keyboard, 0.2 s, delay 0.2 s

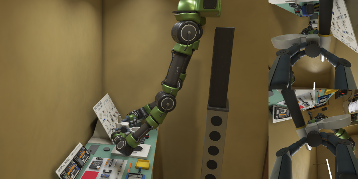R -31 642 1649, -20 0 -98, 97 -16 -20, 32, tips 0 -24 144, 12 25 146, -12 25 146. L -55 642 1539, 22 0 98, -97 -14 22, 31, tips 0 24 144, 12 -24 146, -12 -23 146. Base. Camera 1591, 1 23 97, 100 -3 0

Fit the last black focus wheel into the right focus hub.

R> a1 s4 x14 L> x15
